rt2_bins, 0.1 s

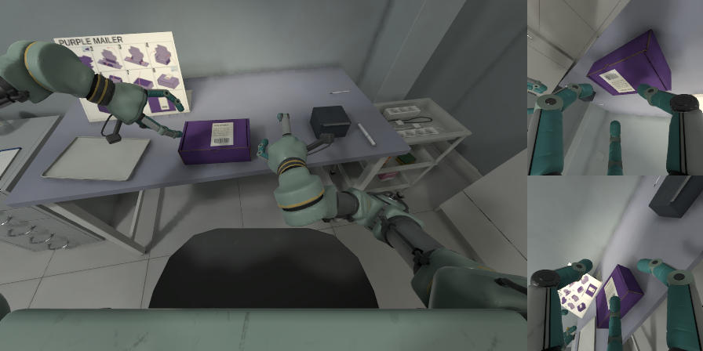R 491 -43 944, 97 8 -25, -25 -2 -97, 73, tips 0 -45 147, 39 22 147, -39 22 147. L 540 253 941, 33 -55 -77, 13 83 -54, 73, tips 0 45 147, 38 -22 147, -39 -22 147. Base. Head 0 53. Camera 99 2 1289, 60 0 -80, 0 -100 0

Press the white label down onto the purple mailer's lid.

0 128 128 128 128 128 128 121 128 128 128 128 128 128 128 128 128 120 142 133 128 128 128 122 128 128 128 128 128 128 128 128 128 128 128 128 128 128
